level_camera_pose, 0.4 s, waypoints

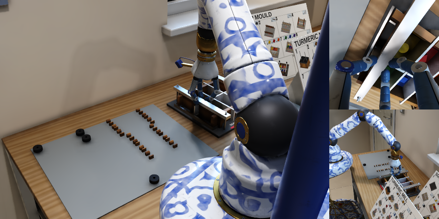R 132 587 986, -3 100 -3, 77 4 64, 22, tips 0 -23 146, 13 11 144, -13 11 144. Base. Camera 662, 0 54 84, 100 -1 0
R533647496497600497577504564022t500500500i500500500m500500500 B500500500

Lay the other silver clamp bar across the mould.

R533648496496600498577504564007t500509496i498494498m502494498
